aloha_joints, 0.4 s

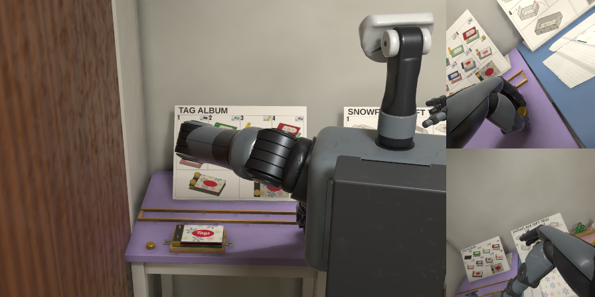R joints 17 45 8 127 -111 69 -113, 490 -92 1213, 12 86 -50, 99 -15 -1, 96, tips 17 -13 122, 29 106 123, 6 107 125, -18 107 121. L joints 54 62 -79 108 -151 64 -87, 512 179 817, 1 0 -100, -96 -28 0, 20, tips 17 -28 123, 25 -64 125, 6 -65 125, -13 -40 67. Torso joints 701. Base. Camera -1015 39 1787, 88 23 -42, 25 -97 -1
[0.943, 1.084, -1.384, 1.879, -2.630, 1.119, -1.516, 0.21, 0.017, -0.028, 0.123, 0.025, -0.064, 0.125, 0.006, -0.065, 0.125, -0.013, -0.040, 0.067, 0.305, 0.786, 0.132, 2.223, -1.932, 1.200, -1.964, 1.00, 0.017, -0.013, 0.122, 0.029, 0.106, 0.123, 0.006, 0.107, 0.125, -0.018, 0.107, 0.121, 0.701, 0.000, 0.000, 0.000]

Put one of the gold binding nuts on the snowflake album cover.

[0.943, 1.084, -1.384, 1.880, -2.632, 1.120, -1.515, 0.04, 0.017, -0.035, 0.122, 0.025, -0.059, 0.123, 0.006, -0.060, 0.123, -0.013, -0.040, 0.065, 0.305, 0.786, 0.132, 2.223, -1.932, 1.200, -1.964, 1.00, 0.017, -0.013, 0.122, 0.029, 0.106, 0.124, 0.006, 0.107, 0.125, -0.018, 0.107, 0.121, 0.701, 0.000, 0.000, 0.000]
